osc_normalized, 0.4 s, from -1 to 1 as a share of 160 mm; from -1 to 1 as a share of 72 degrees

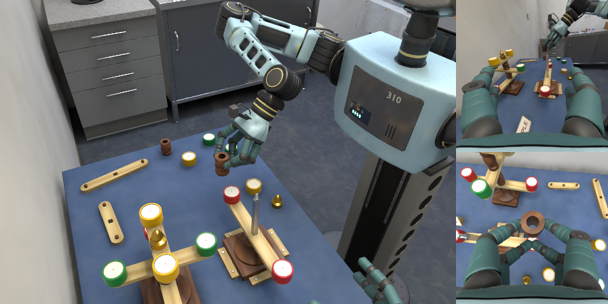R 467 -118 228, 65 0 -76, 0 -100 0, 28, tips 18 -21 131, 19 23 131, -19 6 126, -19 -6 126. L 498 277 259, 16 -99 -7, -98 -15 -13, 112, tips 19 66 131, 19 -66 131, -19 -66 131, -19 66 131. Base. Camera 802 441 808, -39 -65 -65, -85 52 -1

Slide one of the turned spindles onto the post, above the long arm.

[-0.069, 0.483, 0.172, 0.000, 0.000, 0.000, 0.78, 0.000, 0.000, 0.000, 0.000, 0.000, 0.000, 0.000, 0.000, 0.000, 0.000, 0.000, 0.000, 0.000, 0.005, -0.001, 0.000, 0.000, 0.000, -1.00, 0.000, 0.000, 0.000, 0.000, 0.000, 0.000, 0.000, 0.000, 0.000, 0.000, 0.000, 0.000, 0.000, 0.000, 0.000]
